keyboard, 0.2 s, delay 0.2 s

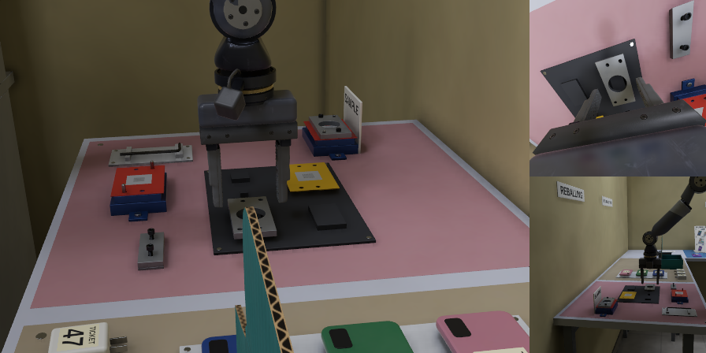R -24 322 747, 1 100 0, -99 1 -12, 66. Camera 368, -1 37 93, 100 2 0

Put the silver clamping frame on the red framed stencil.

> f3
